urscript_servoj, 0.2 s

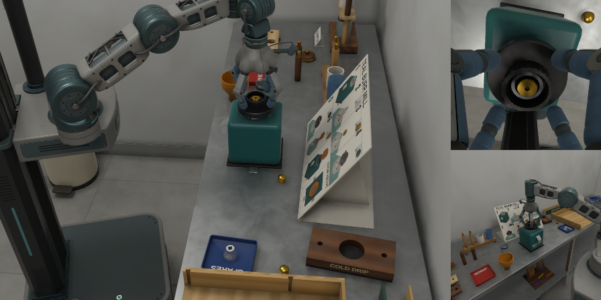R joints 81 -94 55 35 68 90 87, 565 -121 205, 0 0 -100, -78 -62 0, 81, tips 0 -50 157, 50 0 158, 0 51 158, -50 0 158. Torso joints 580. Base. Camera 288 -1358 1057, 11 76 -64, 98 -18 -3
servoj([1.4158, -1.6480, 0.9683, 0.6040, 1.1813, 1.5729, 1.5240])
rq_move(126)
set_thumb([0.000, -0.050, 0.157])
set_index([0.050, 0.000, 0.158])
set_middle([0.000, 0.051, 0.158])
set_ring([-0.050, 0.000, 0.158])
set_torso([0.580])
set_base([0.000, 0.000, 0.0000])

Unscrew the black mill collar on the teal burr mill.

servoj([1.4193, -1.6484, 0.9723, 0.6001, 1.1771, 1.5729, 1.5179])
rq_move(160)
set_thumb([0.000, -0.038, 0.157])
set_index([0.038, 0.000, 0.158])
set_middle([0.000, 0.038, 0.158])
set_ring([-0.038, 0.000, 0.158])
set_base([0.000, 0.000, -0.0004])
